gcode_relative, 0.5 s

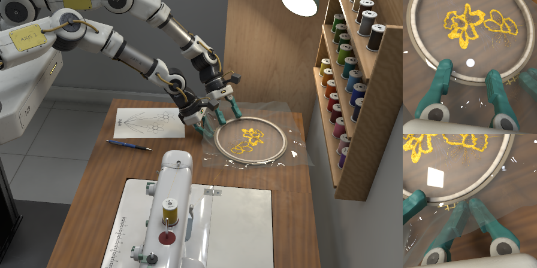R 602 59 16, 54 -10 -83, -19 -98 0, 0. L 661 136 26, 48 -53 -70, -75 -66 0, 46. Camera 647 -1029 917, -5 77 -64, 100 9 3

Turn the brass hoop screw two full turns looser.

T1 G91 G1 X-0.6 Y0.1 Z-0.4
T2 G91 G1 X0.0 Y0.0 Z0.0 A0.0 B0.0 C0.0 S45.6
